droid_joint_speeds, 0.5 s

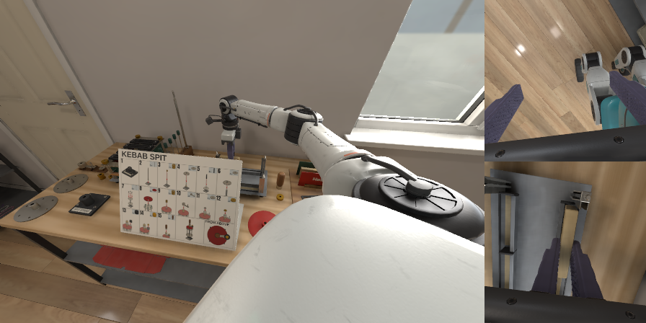R joints 78 55 -77 52 -98 88 -33, 542 -523 99, 1 0 -100, 48 -87 1, 15. L joints 12 127 26 129 -38 92 -135, 248 279 365, 0 0 -100, 0 -100 0, 128. Torso joints 339. Base. Head -52 38. Camera 123 -68 561, 49 -62 -61, -79 -61 0

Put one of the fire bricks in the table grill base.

[-0.04, -0.01, 0.00, -0.02, 0.00, -0.05, -0.01, 1.00, 0.00, 0.00, 0.00, 0.00, 0.00, 0.00, 0.00, 0.00, 0.000, 0.000, 0.000, 0.000, 0.00, 0.00]
